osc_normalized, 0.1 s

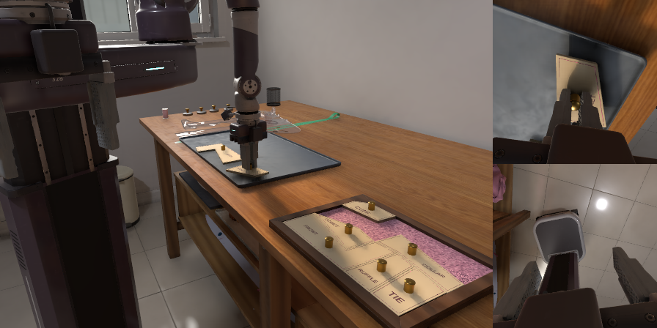R 303 -173 277, 0 0 -100, 0 -100 0, 94. L 77 420 36, 0 1 -100, -29 -96 0, 13. Base. Camera 671 -324 380, -59 73 -34, 78 62 -3

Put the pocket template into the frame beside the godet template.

[-0.002, -0.001, 0.000, 0.000, 0.000, 0.000, -1.00, 0.073, -0.013, 0.075, 0.000, 0.000, 0.000, 1.00, 0.000, 0.000, 0.000]
